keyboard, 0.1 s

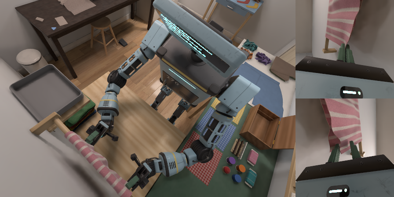R -166 585 94, -17 -80 -57, 54 -56 63, 32. L 9 610 -57, -49 -81 -31, -55 57 -61, 2. Base. Camera 1709, 12 87 47, 99 -14 0

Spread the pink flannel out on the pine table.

R> a1 f1 x10 L> x2
